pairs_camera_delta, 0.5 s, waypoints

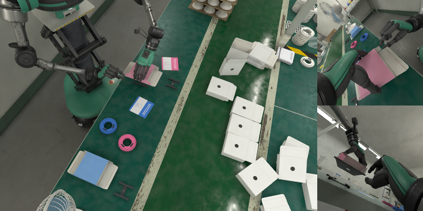R -203 -164 1212, 90 43 1, 22 -44 -87, 6, tips 15 31 124, 15 62 125, 6 44 75, -10 40 66, -22 39 60. L -92 -194 1214, -8 53 84, 48 -72 50, 96, tips 15 16 121, 21 -114 120, 4 -111 122, -13 -108 121, -28 -105 102. Base. Camera 1039, 6 -50 -86

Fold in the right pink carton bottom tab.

R: position x=+21 y=-1 z=+5 rotation rx=+0.0 ry=+0.1 rz=+0.2 grip=+1 thumb thumb_x=+0 thumb_y=+0 thumb_z=+0 index index_x=+0 index_y=+1 index_z=+0 middle middle_x=+0 middle_y=-1 middle_z=-1 ring ring_x=-1 ring_y=+0 ring_z=+0 little little_x=+1 little_y=+0 little_z=+0 | L: position x=+0 y=+0 z=+0 thumb thumb_x=-1 thumb_y=-5 thumb_z=+1 index index_x=+0 index_y=+9 index_z=+4 middle middle_x=+0 middle_y=+2 middle_z=+0 ring ring_x=+0 ring_y=+3 ring_z=+1 little little_x=+0 little_y=+0 little_z=+0 | base forward=+0 left=+0 turn_left=+0.0
